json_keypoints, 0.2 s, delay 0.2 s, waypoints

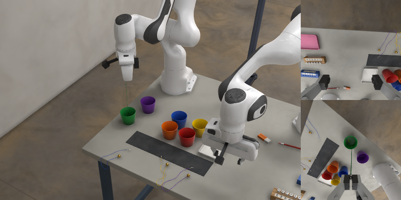R 408 -421 1118, -1 0 -100, -83 -55 0, 4. L 636 148 1076, 0 0 -100, 0 -100 0, 80. Camera 1726 478 2197, -68 -41 -61, -49 87 -3
{"right": {"points": [408.9, -421.1, 1237.8, 418.3, -414.1, 1117.8, 398.2, -427.5, 1117.8]}, "left": {"points": [636.1, 148.3, 1195.7, 636.2, 98.4, 1075.7, 636.1, 198.4, 1075.7]}}

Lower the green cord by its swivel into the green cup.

{"right": {"points": [410.3, -423.7, 1139.5, 418.9, -418.2, 1019.5, 401.7, -428.7, 1019.5]}, "left": {"points": [636.3, 148.5, 1195.7, 636.3, 98.5, 1075.6, 636.2, 198.5, 1075.7]}}
